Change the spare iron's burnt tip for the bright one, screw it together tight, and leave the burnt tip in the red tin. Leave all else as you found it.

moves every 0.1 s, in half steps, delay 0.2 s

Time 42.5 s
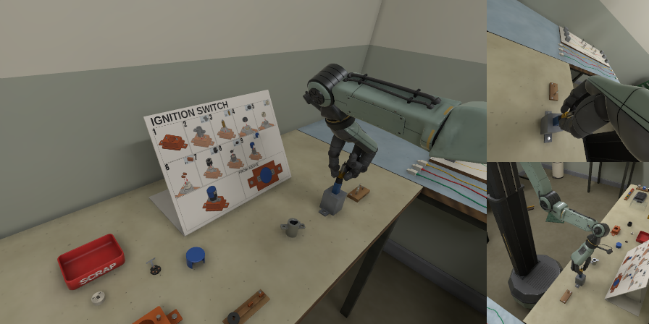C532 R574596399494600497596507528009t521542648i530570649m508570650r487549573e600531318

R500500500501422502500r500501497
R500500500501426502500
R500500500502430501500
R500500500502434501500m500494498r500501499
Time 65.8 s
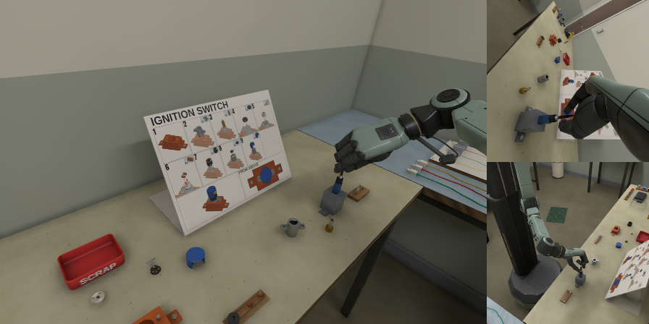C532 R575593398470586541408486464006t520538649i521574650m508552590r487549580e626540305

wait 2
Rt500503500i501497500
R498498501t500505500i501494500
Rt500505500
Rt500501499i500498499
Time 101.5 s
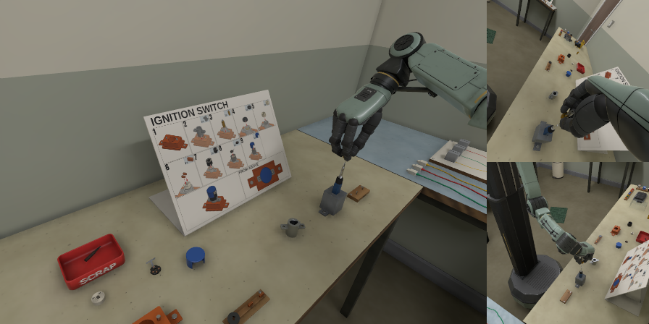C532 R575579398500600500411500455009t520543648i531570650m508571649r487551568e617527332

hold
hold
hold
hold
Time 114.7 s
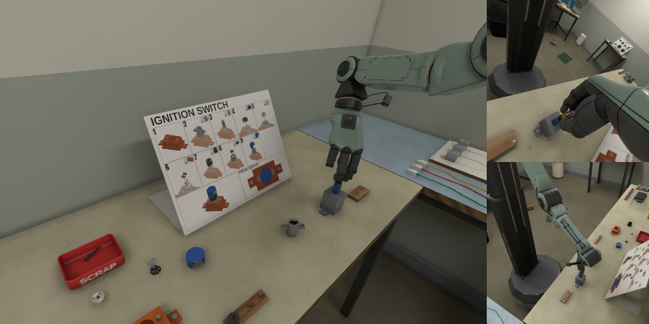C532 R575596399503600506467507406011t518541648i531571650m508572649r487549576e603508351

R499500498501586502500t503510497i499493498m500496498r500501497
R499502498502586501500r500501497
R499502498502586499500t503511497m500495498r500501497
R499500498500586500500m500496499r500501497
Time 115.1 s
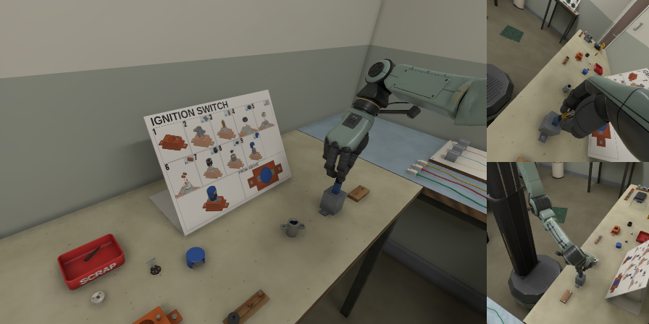C532 R575596399506600503416507445009t518542648i531570650m508571649r487549572e613522338

R500500500501584502500i498494498
R500500500502580501500
R499500498502576501500r500501499
R499500498502572499500
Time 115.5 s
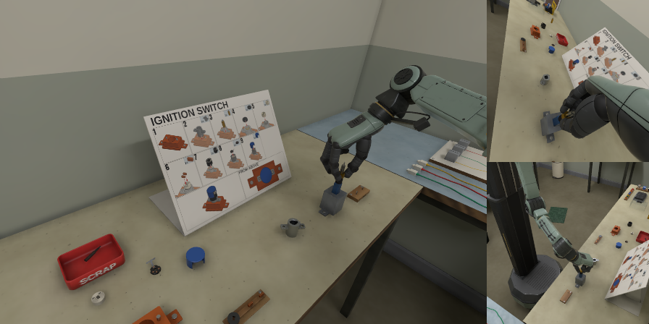C532 R575597399507600499400507507009t519542648i531570650m508571649r487550568e619533321

R500500500502568499500
R500500500504566499500
R499500498504564499500
R500500500502560499500
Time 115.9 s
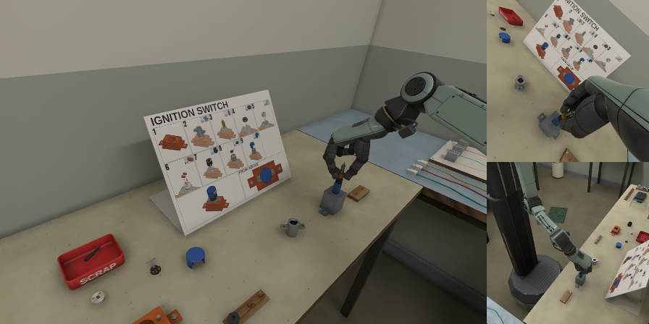C532 R575597399505600496418507557009t519542648i531570650m508571649r487551568e621539306

R500500500502558499500
R498500501502556499500
R498500501502556499500
R499500498501556498500
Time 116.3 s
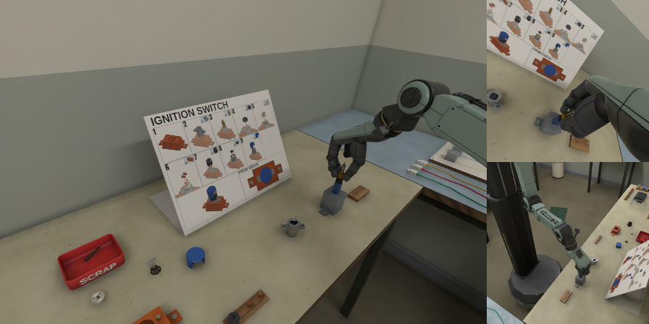C532 R575597398503600495452506588009t519542648i531570650m508571649r487551568e621541297

R500500500499558498500
R498500501500558500500
R498500501501560498500
R500500500501560498500
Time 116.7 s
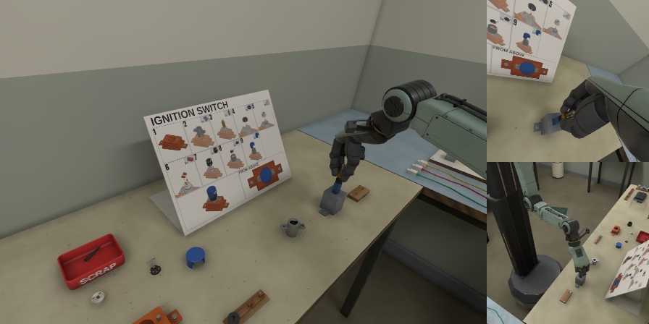C532 R575597399500600494494506600009t519542648i531570650m508571649r487551568e620541295

R500498500499562498500t504511497m499495498
R498500501499568498500
R498500501499572498500
R498498501499572498500
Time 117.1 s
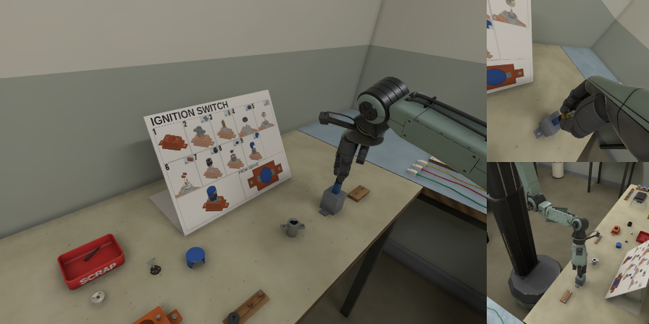C532 R574597398497600495541506591009t519542648i531570650m508571649r487551568e615540299

R501498502499576498500
R501498502498580501500
R498498501498582501500
R498498501498582499500
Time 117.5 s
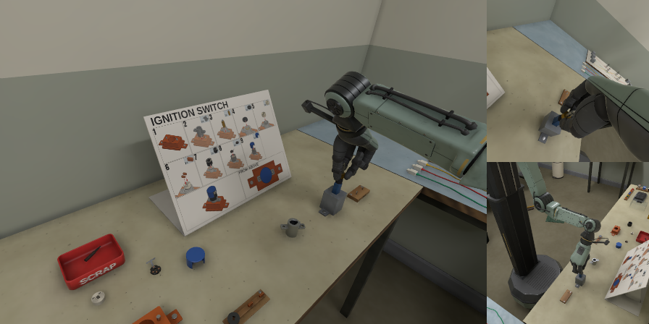C532 R574597399495600498584506554009t519542648i531570650m507570649r487551568e606536309

R500498500498582499500
R501498502498582499500
R501498502498582501500
R500498500498582501500
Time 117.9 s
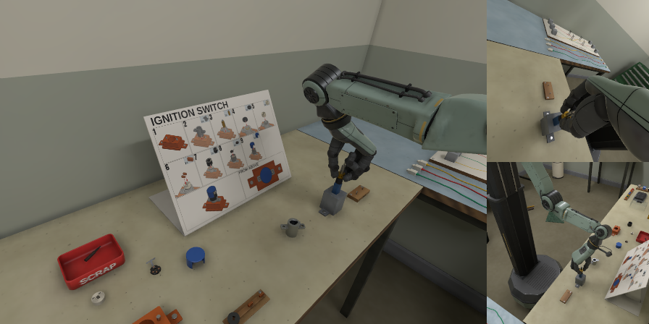C532 R574597399494600502600506494009t520542648i531570650m507570649r487551568e596527323

R500498500498584501500
R500498500498572501500t502510497
R500498500497540503500
hold
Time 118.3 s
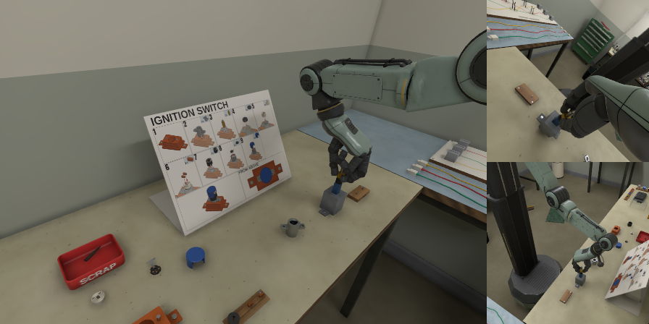C532 R574597399497600505578506437009t520542648i531570650m507570649r487551568e591513340

Rt502508498i499494498m501497498
R500498500500500500500t501506498i499495498
R500498500
Rm500498499
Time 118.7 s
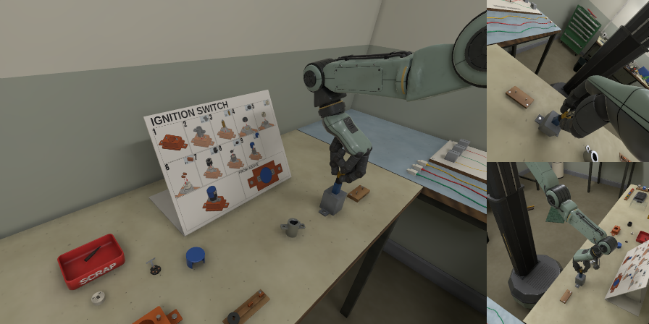C532 R574597399496600505570506429009t519541648i531570650m508570649r487551568e591509345

Ri499496499
R500500500500498500500t501503500i500498500m500499500
R500500500500496500500t500499500i500499500m500499500
R500500500500494500500i500500499m500501500
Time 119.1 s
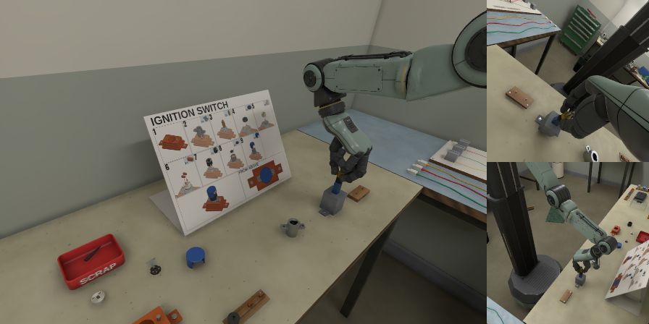C532 R574597399496600505570506429010t519541648i531570650m508571648r487551568e591509345

R500500500500492500500t500499500i500501500
R500498500500472500500i500502500m500502500
R500498500500442500500t500499500i500502500m500502500
R499502498500424500500t500498500i499503500m500503500
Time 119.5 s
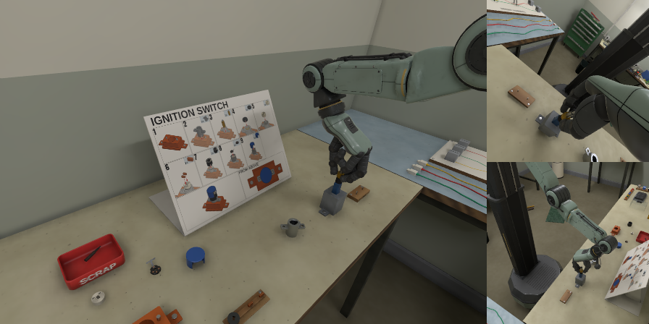C532 R574597399496600504575506434013t519539648i531571650m508572649r487551568e591510344

R499502498500420500500m500503500
R499500498502420499500t500498500i500503500m500502500r500499503
R500500500502418499500t501499500r500499506
R502502499502418499500t501499500m500501501r500497508
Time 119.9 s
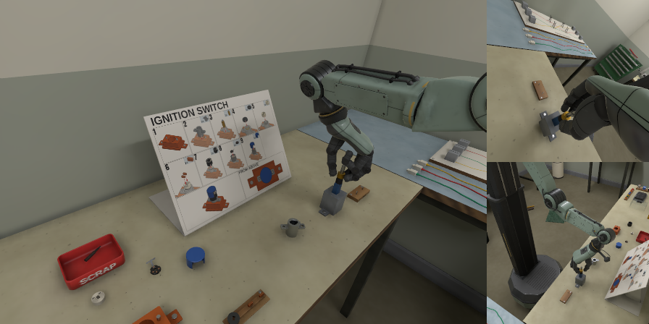C532 R574596399494600500599506485018t519537648i531575650m508575649r487551568e593521331

R499502498502418499500i500501500r500498507
R499502498502418499500t500499500r500499505
R500500500502420499500r500500503
R502500499502422499500r500500502
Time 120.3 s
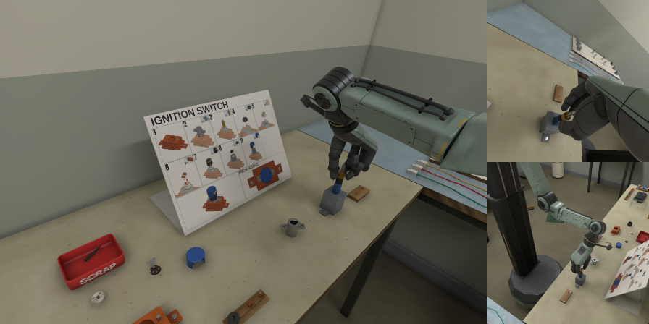C532 R574597399495600497589506546021t519536648i531576650m508576650r487548577e601532315

R502502499501424502500
R502502499501428502500
R500500500502432501500
R500500500501436502500
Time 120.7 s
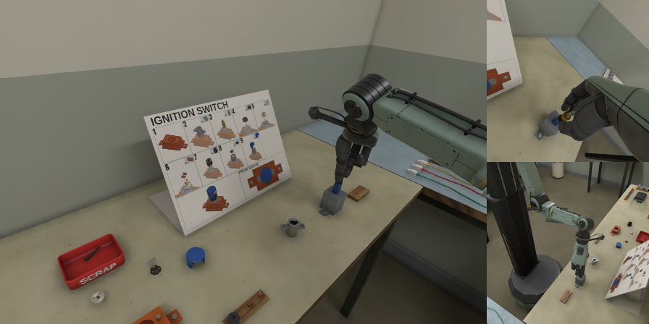C532 R574597398498600494548506587022t519536648i531577650m508577650r487548579e611539303

R500500500501438502500
R501500502501440502500
R501500502501442502500
R500502500501442502500
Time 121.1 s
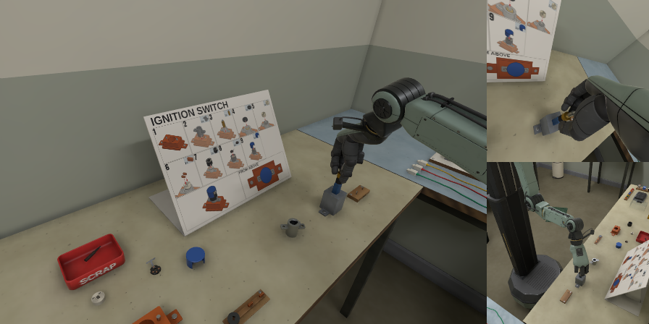C532 R574596398501600494501506600022t519536648i531577650m508577650r487548579e618541296

R500502500501442502500
R502500499501442502500
R502500499500444500500
R501500502498444501500
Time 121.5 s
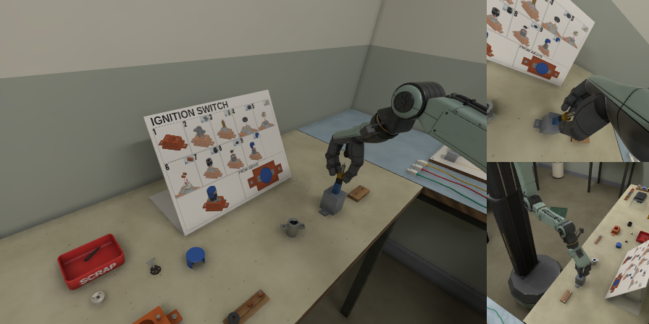C532 R574597398503600495458506590022t519536648i531577650m508577650r487548579e621541296

R501500502498442501500
R501500502498440501500
R500500500498436501500
R500498500498434501500
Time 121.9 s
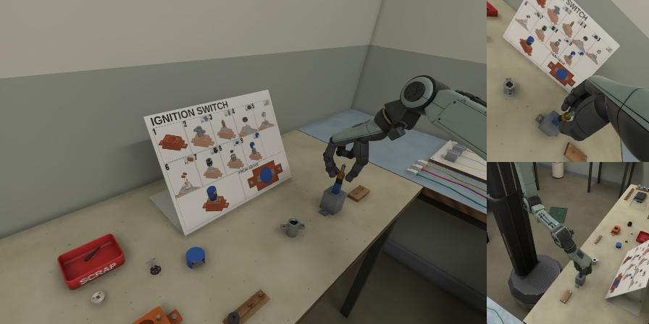C532 R575597398506600496423507563022t519536648i531577650m508577650r487548579e621540301

R501498502498430501500
R501500502498424501500
R502500501498420501500
R502500501498418501500
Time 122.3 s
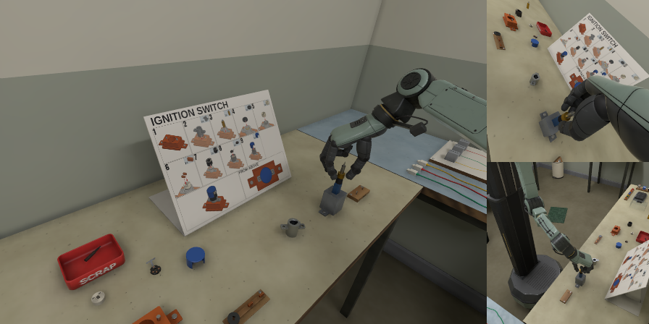C532 R575597399507600500401507515022t519536648i531577650m508577650r487548579e620536313

R500498500498416499500
R498498501498414499500
R500498500498414499500
R500498500499414498500
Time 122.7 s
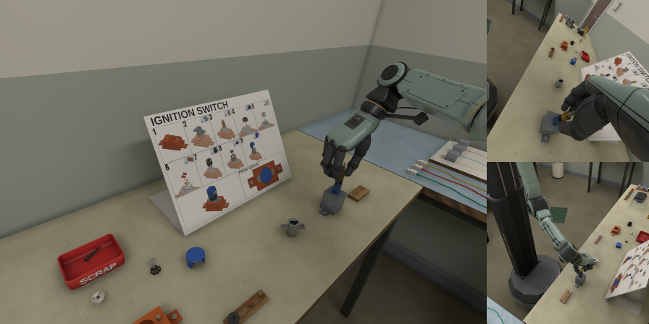C532 R575597399506600504412507454022t519536648i531577650m508577650r487548579e616528330

R500498500499414498500
R500498500499414496500
R500498500499412496500
R498498499499412498500
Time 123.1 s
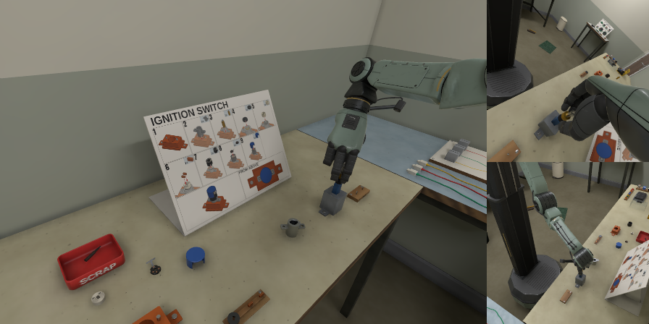C532 R575597399502600506459507409022t519536648i531577650m508577650r487548579e608515346

R498498499499438498500
R499498498499474496500
R502498499
hold
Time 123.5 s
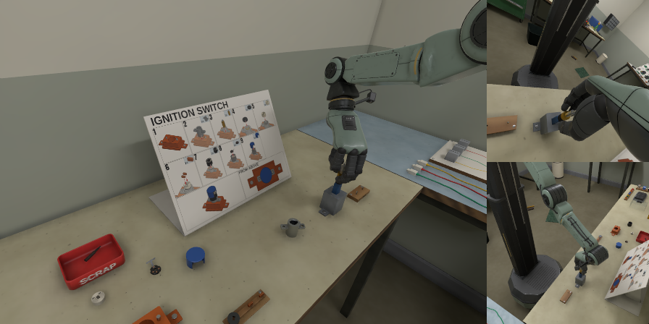C532 R574597399499600506510506401022t519536648i531577650m508577650r487548579e597503353

Ri500499500m500499500
Rt500504500i500496500m500496500
R499500498500502500500i500495500m500495500
R502500499500504500500t500504500i500495500m500495500
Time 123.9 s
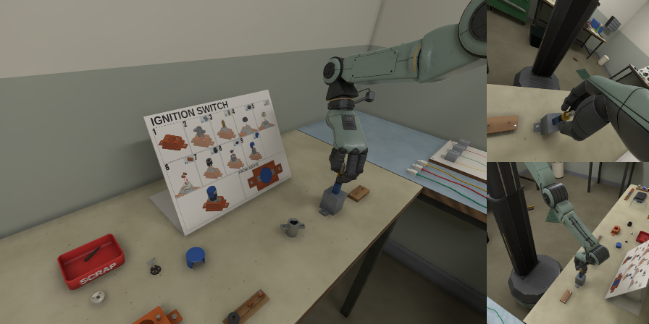C532 R575597399500600506511506401021t519536648i531576650m508576650r487548579e596501354

R502500499500506500500t500504500i500496500m500496500
R501498502500510500500t500499500i500499500m500499500
R500500500500516500500t501504499i499498499m500498499r500500499
R500500500500538500500t501509497i499496498m500496498r500500497
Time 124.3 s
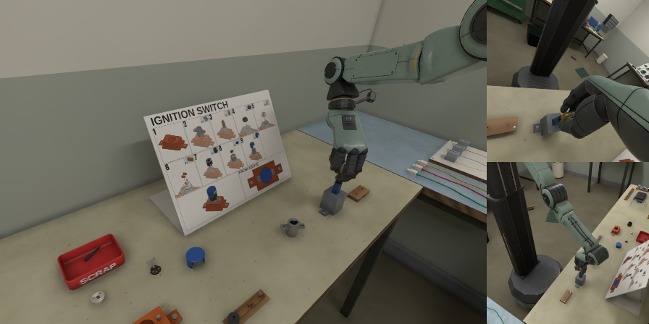C532 R575597399500600506507506400012t519539649i531571650m508571650r487548579e597502354

R502500499500568500500t501513496i499495498m499494497r500500496
R502500499502584499500r500500496
R502500499502588501500i499494498r500500497
R502500499501586502500r500500497
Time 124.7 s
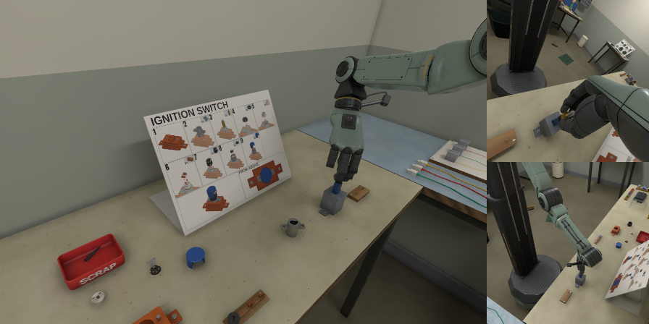C532 R575597399503600506470506405009t519542648i531570650m508570649r487548576e602507351

R501500498501586502500t503510497r500501497
R499500498501586502500r500501497
R500502500502586501500r500501497
R502502499502586501500
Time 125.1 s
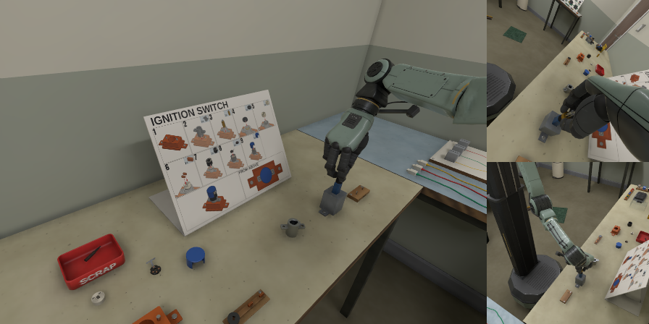C532 R575596399506600503418507443009t519542648i531570650m507570649r487549572e613522339

R501500498502584501500r500501498
R499500498502580501500
R499500498502578499500r500501498
R500500500502574499500
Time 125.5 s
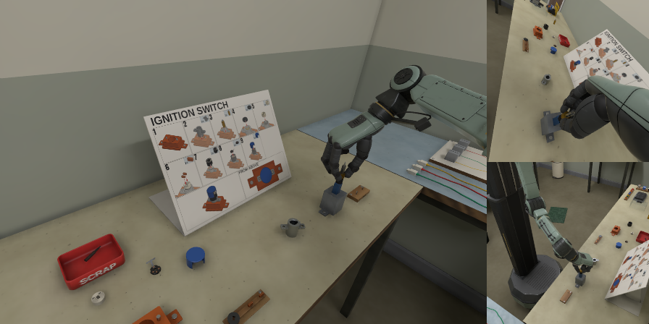C532 R575597399507600500400507504009t519542648i531570650m507570649r487550569e619533321

R500500500502568501500
R500500500502566499500
R499500498502564499500
R499500498502560499500
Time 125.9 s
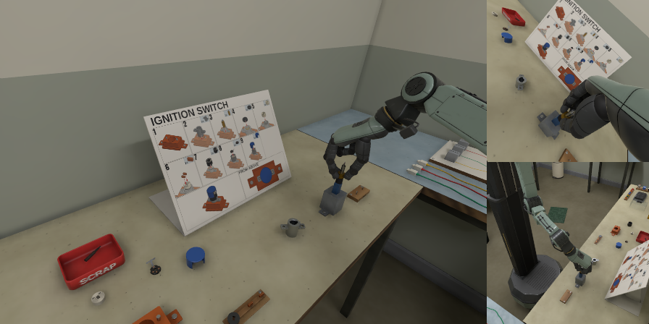C532 R575597399505600496417507555009t519542648i531570650m507570649r487551567e621539306

R500500500502558499500
R498500501502556499500
R498500501502556499500
R500500500501558498500
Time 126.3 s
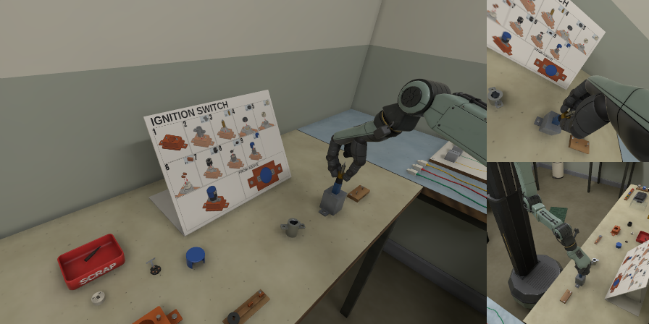C532 R575597399503600494450506586009t519542648i531570650m507570649r487551567e621541298

R500500500501558498500
R500500500502556499500
R498500501500558500500
R498500501499560498500
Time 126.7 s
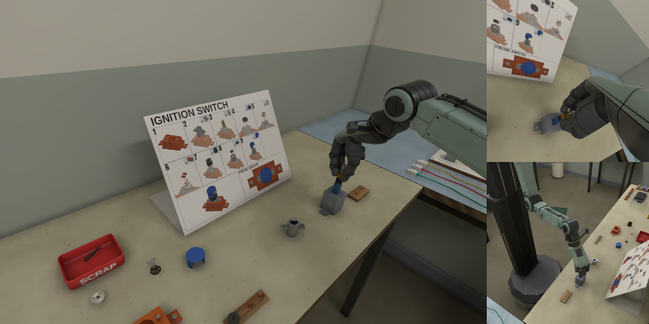C532 R575597399501600494492506599009t519542648i531570650m507570649r487551567e620541295

R498500501499562498500
R498498501499566498500
R498498501499570498500
R498498501499572498500
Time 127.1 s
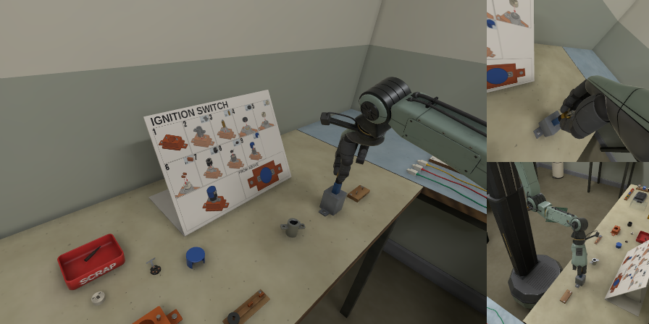C532 R574597398497600494538506592009t519542648i531570650m507570649r487551567e616540298

R498500501499576498500
R498500501499580498500
R501498502498582499500
R501498502498582501500
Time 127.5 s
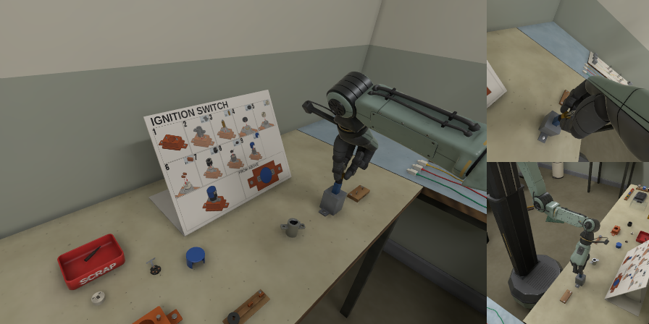C532 R574597399495600497582506557009t519542648i531570650m507570649r487551567e607536308

R501498502498580501500
R500498500498580501500
R500498500498582499500
R501498502498582499500i498493498r500501500
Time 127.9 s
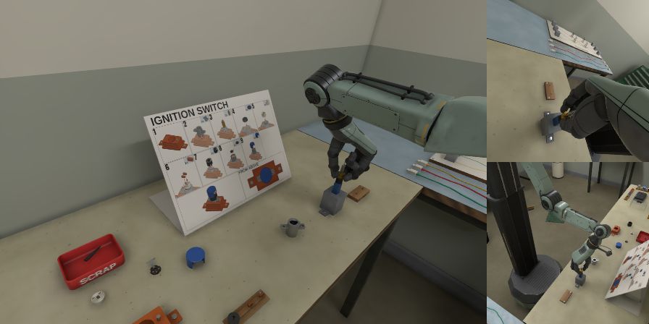C532 R574597399494600501600506499009t519542648i531570650m507570649r487551567e597527322

R501498502498582501500
R500498500499576502500
R502496499499548502500
hold
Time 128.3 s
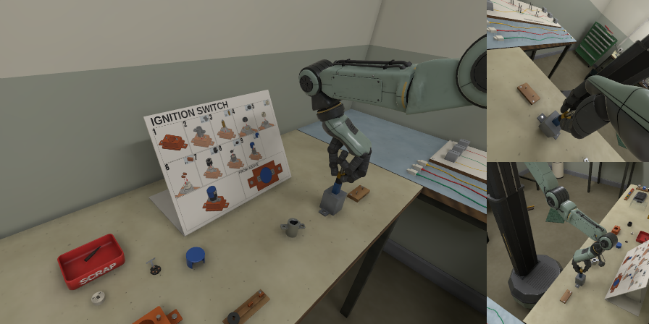C532 R574597399496600505580506441009t519542648i531570650m507570649r487552567e591514339

R500498500
R498498501498500501500
hold
hold
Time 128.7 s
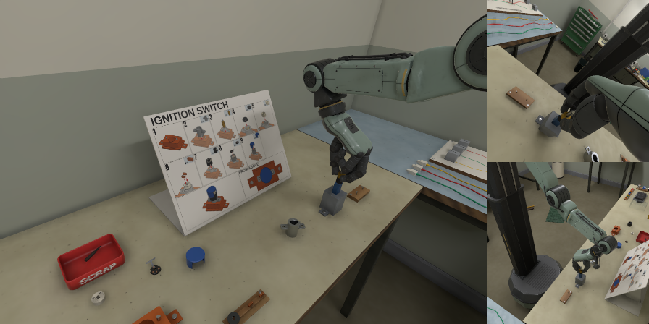C532 R575597399496600505571506430009t519542648i531570650m507569649r487552567e591510344

hold
R500500500500498500500t501505499i499497499m500498499
R500500500500496500500t500499500i500501500m500501500
R500500500500494500500
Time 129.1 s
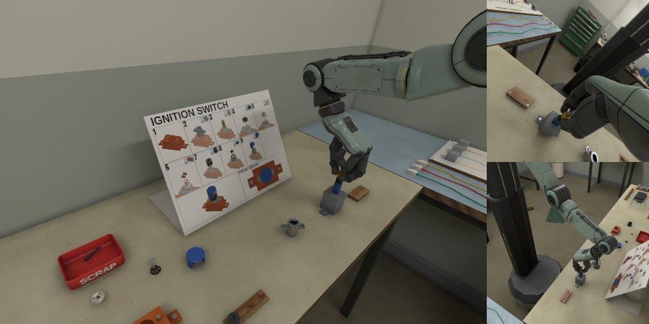C532 R574596399496600504571506430009t519542648i531570650m507569649r487552567e591509345

R500500500500486500500m500501500
R500500500501458502500t500499500i500501500m500501500
R499500498501432502500i500502500m500502500
R499500498500420500500t500497500i500503500m500503500
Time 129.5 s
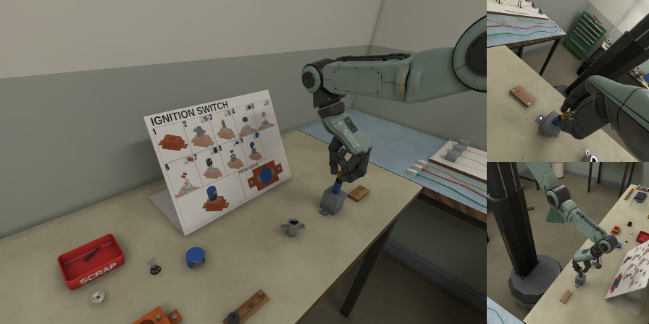C532 R574596400496600504578506438012t519540648i531572650m507571649r487552567e591510343

R499500498501418498500
R500502500502418499500i500502500m500502500r500499502
R500502500500418500500m500502500r500498505
R501502498502416499500i500501500r500497508
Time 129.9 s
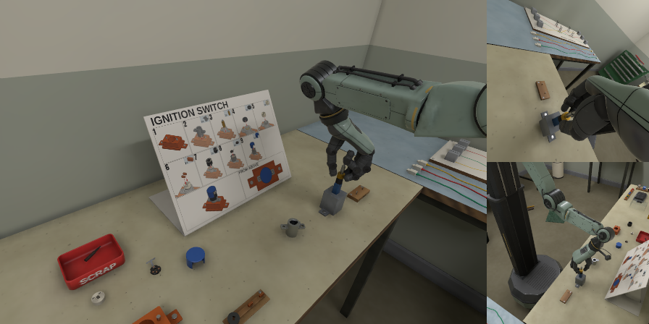C532 R574596399494600500600506493018t519537648i531575650m507574649r487552567e594523329

R501502498502416499500t501499501r500498508
R499500498502418499500m501501501r500499506
R500500500502420499500r500500504
R502502499500422500500
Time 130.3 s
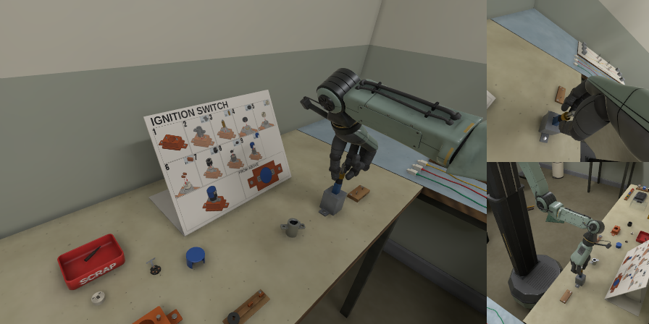C532 R574597399495600496584506554020t519536648i531576650m507576649r487548577e603533313

R502500499501426502500
R500500500501430502500
R500500500502434501500
R500500500502438501500
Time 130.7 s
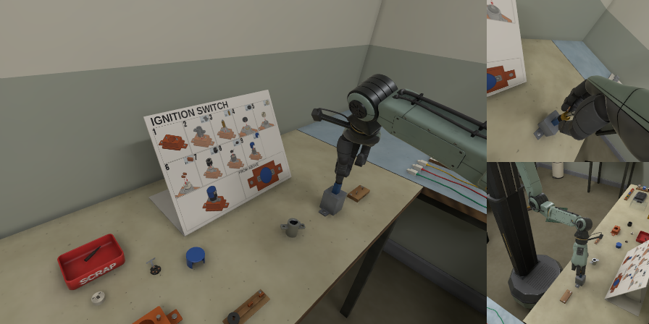C532 R575596398499600494541506591021t520536649i531576650m508577650r487549579e613539301

R500502500501440502500
R500502500499440502500
R501500502501442502500
R501500502501444502500
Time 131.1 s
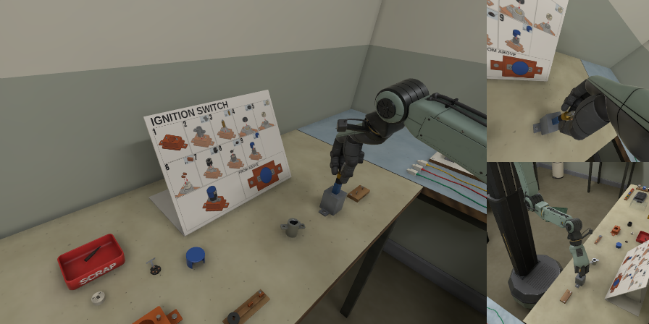C532 R575597398502600494494506600021t520536649i531576650m508577650r487549579e619541296

R500500500501444502500
R500500500499444502500
R502500499498444501500
R502500501498444501500
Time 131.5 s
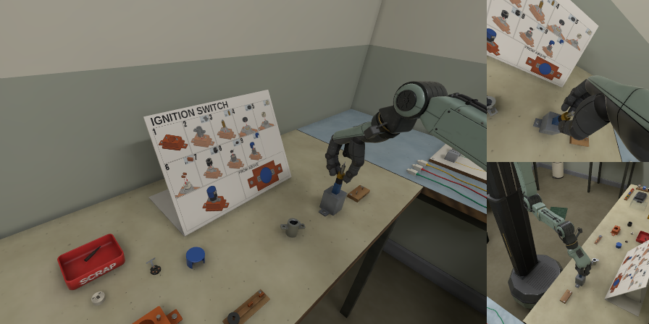C532 R575597398504600495452506587021t520536649i531576650m508577650r487549579e621541296

R501500502501442502500
R500500500498438501500
R501500502498434501500
R501500502498430501500
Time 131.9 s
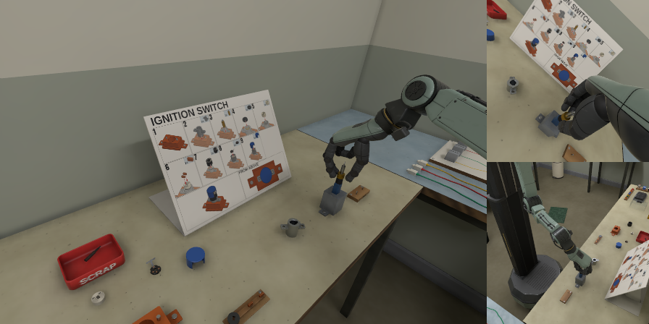C532 R575597399506600497419506558021t520536649i531576650m508577650r487549579e621540302

R501500502498426501500
R501498502498424501500
R500498500498420499500
R500500500498416499500
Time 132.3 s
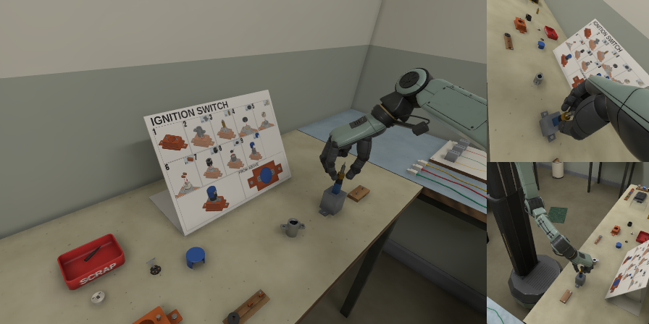C532 R575597399506600500400506507021t520536649i531576650m508577650r487549579e620536316

R500500500498414499500
R500498500498414499500
R500498500498414499500
R500498500499414498500
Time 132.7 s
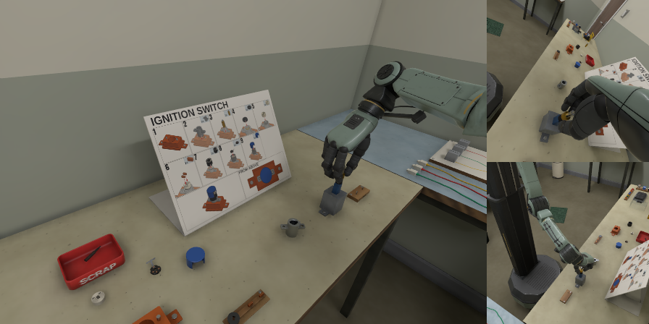C532 R575597399505600504416507446021t520536649i531576650m508577650r487549579e616526333

R500498500499414498500
R500498500499414496500
R499498498499412496500
R499498498499424498500
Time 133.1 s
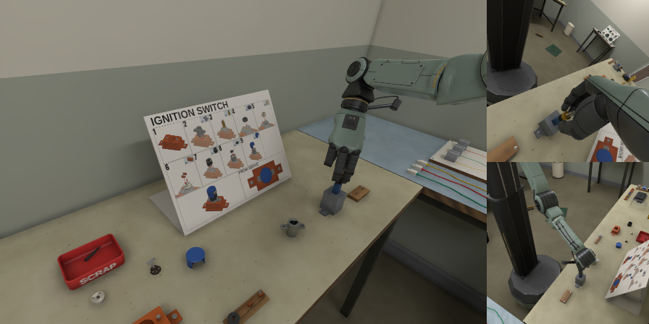C532 R575597399501600507467507406021t520536649i531576650m508577650r487549579e606513348

R500496500499460498500
R500496500499488496500
hold
hold
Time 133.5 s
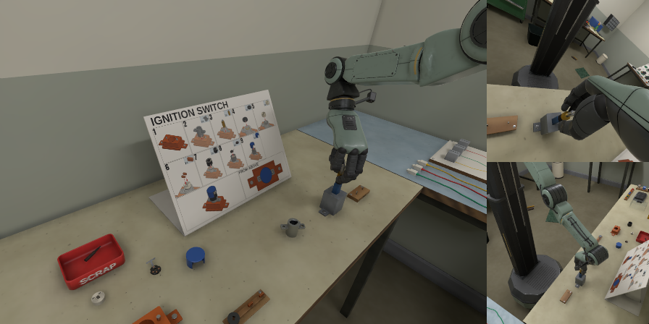C532 R575597399499600506509506401021t520536649i531576650m508577650r487549579e597503353

hold
R499502498500502500500t500504500i500497500m500496500
R499502498500504500500t500506500i500495500m500494500
R502502499500506500500i500494500m500494500
